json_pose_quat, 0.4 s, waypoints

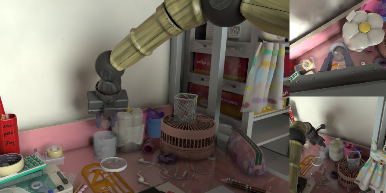R 417 647 112, 47 20 -86, 40 -91 0, 33. Camera -336 426 394, 96 13 -24, 14 -99 2
{"arm": {"position": [0.417, 0.647, 0.112], "rotation": [0.054, -0.944, -0.199, -0.258], "gripper": 0.033}}

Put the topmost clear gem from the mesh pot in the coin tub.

{"arm": {"position": [0.420, 0.650, 0.100], "rotation": [0.053, -0.944, -0.198, -0.258], "gripper": 0.029}}
